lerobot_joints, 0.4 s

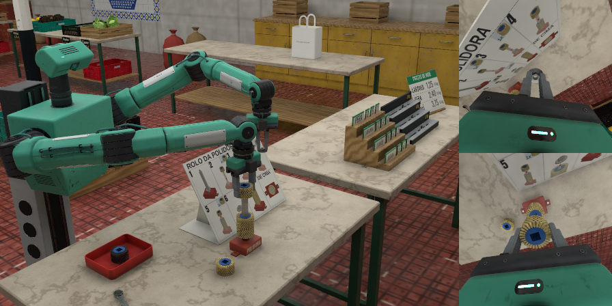R joints 102 3 -102 49 -73 89 -110, 745 0 213, 0 1 -100, 42 91 1, 57. L joints 121 29 -125 70 -59 83 143, 716 261 267, 0 0 -100, 92 39 0, 16. Torso joints 582. Base. Camera 1284 -1365 919, -37 86 -36, 92 38 -3
{"right_j1.pos": 102.3, "right_j2.pos": 2.7, "right_j3.pos": -102.2, "right_j4.pos": 49.0, "right_j5.pos": -73.3, "right_j6.pos": 88.8, "right_j7.pos": -110.1, "right_grip.pos": 51, "left_j1.pos": 120.5, "left_j2.pos": 29.4, "left_j3.pos": -124.8, "left_j4.pos": 70.1, "left_j5.pos": -59.2, "left_j6.pos": 82.9, "left_j7.pos": 143.4, "left_grip.pos": 14, "t1.pos": 581.5, "forward.pos": 0.0, "left.pos": 0.0, "turn_left.pos": 0.0}

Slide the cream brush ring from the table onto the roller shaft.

{"right_j1.pos": 101.6, "right_j2.pos": 3.0, "right_j3.pos": -102.4, "right_j4.pos": 49.5, "right_j5.pos": -73.7, "right_j6.pos": 88.0, "right_j7.pos": -109.9, "right_grip.pos": 48, "left_j1.pos": 120.5, "left_j2.pos": 29.4, "left_j3.pos": -124.8, "left_j4.pos": 70.1, "left_j5.pos": -59.2, "left_j6.pos": 82.9, "left_j7.pos": 143.4, "left_grip.pos": 0, "t1.pos": 581.6, "forward.pos": 0.1, "left.pos": -0.1, "turn_left.pos": 0.0}
